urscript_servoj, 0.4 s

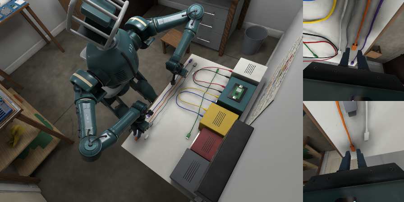R joints 95 42 -117 132 -103 98 2, 302 -237 39, 0 -46 -89, 100 1 0, 19. L joints 101 45 -125 134 -104 93 1, 301 261 39, 1 46 -89, -100 -1 -1, 23. Torso joints 344. Base. Camera 673 -354 982, -39 31 -86, 80 58 -15
servoj([1.6511, 0.7303, -2.0399, 2.3121, -1.8001, 1.7037, 0.0274]) # right
rq_move(210) # right
servoj([1.7711, 0.7770, -2.1842, 2.3423, -1.8161, 1.6188, 0.0135]) # left
rq_move(202) # left
set_torso([0.344])
set_base([0.000, 0.000, 0.0000])

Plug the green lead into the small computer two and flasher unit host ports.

servoj([1.8224, 0.6201, -1.9428, 2.2156, -1.5767, 1.7553, -0.0831]) # right
servoj([1.9306, 0.8241, -2.0647, 2.2994, -1.6137, 1.7194, -0.1302]) # left
